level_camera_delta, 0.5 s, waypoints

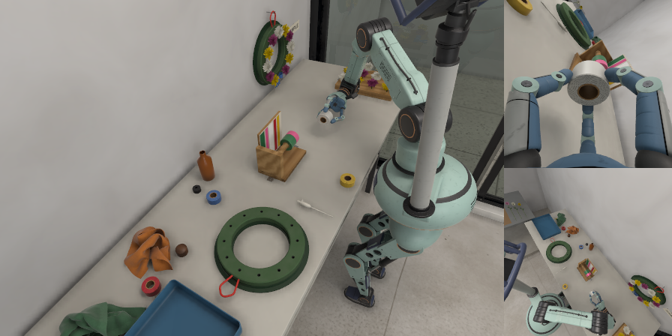R 242 845 1157, -56 7 -83, -77 -42 48, 49, tips 0 -31 146, 29 17 146, -29 16 146. Base. Camera 1805, -6 69 72, 100 9 0

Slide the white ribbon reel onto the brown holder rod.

R428512521500501500485t500515495i479489492m520489492 B500500500
